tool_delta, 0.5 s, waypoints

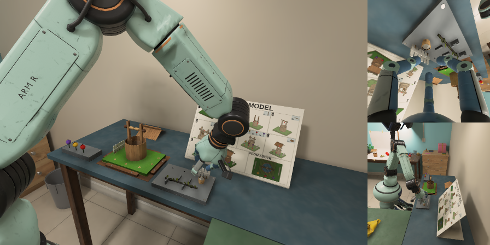R 75 365 517, -21 88 44, -97 -25 4, 38, tips 0 -28 147, 23 13 146, -23 14 147. Base. Camera 454, 2 37 93, 100 -4 0

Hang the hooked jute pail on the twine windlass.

R515484539501499501501t500500500i500500500m500500500 B500500500
